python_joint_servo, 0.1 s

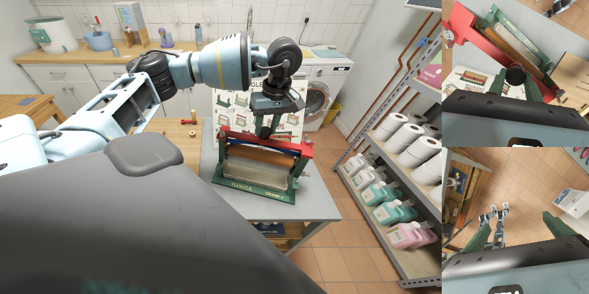R joints 14 116 21 131 121 -85 45, 307 -345 328, -1 0 -100, 0 -100 0, 110. L joints 108 44 -81 96 -87 99 -73, 503 234 244, -2 -2 -100, -81 59 1, 38. Torso joints 475. Base. Head 45 46. Camera 124 56 576, 50 49 -72, 70 -71 0
right.servo_j([0.240, 2.029, 0.365, 2.290, 2.111, -1.482, 0.794])
right.gripper.move(0.110)
left.servo_j([1.883, 0.762, -1.419, 1.674, -1.519, 1.729, -1.279])
left.gripper.move(0.038)
torso.move(0.475)
base.move(0.000, 0.000, 0.000)
head.move(0.777, 0.800)

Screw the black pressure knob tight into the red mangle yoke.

right.servo_j([0.238, 2.032, 0.368, 2.289, 2.113, -1.480, 0.794])
left.servo_j([1.890, 0.757, -1.427, 1.663, -1.519, 1.729, -1.765])
left.gripper.move(0.034)
head.move(0.775, 0.800)
